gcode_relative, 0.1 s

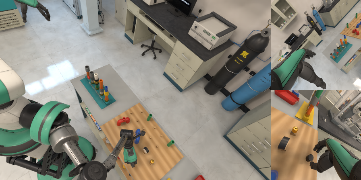R 54 -615 65, 0 0 -100, -81 -59 0, 40, tips 15 20 124, 24 74 125, 6 75 125, -10 40 66, -22 39 59. L 480 133 565, 0 0 -100, -62 78 0, 96, tips 15 12 123, 21 -106 124, 4 -106 125, -13 -107 122, -28 -104 102. Base. Camera -155 -541 1111, 57 4 -82, 27 -95 15

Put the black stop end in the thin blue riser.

T1 G91 G1 X0.0 Y0.1 Z-6.7 A0.0 B0.0 C0.0 S31.1
T1 M100 (thumb) 0.0 2.5 0.0
T1 M100 (index) 0.0 -2.0 0.0
T1 M100 (middle) 0.0 -2.5 0.0
